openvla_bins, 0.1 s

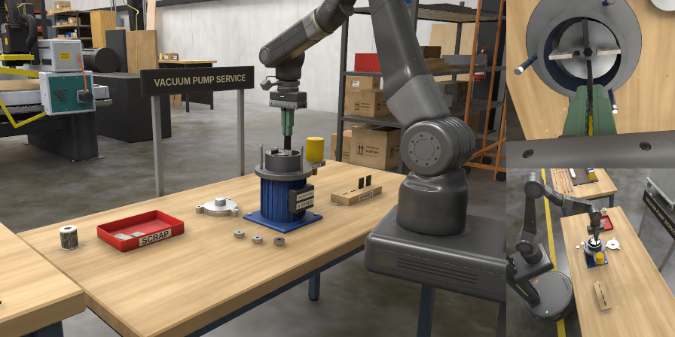R 104 -112 1397, 0 97 25, -70 -18 69, 4. Base. Camera 514, 0 -97 -25

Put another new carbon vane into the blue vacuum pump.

128 129 128 128 128 128 0 128 128 128
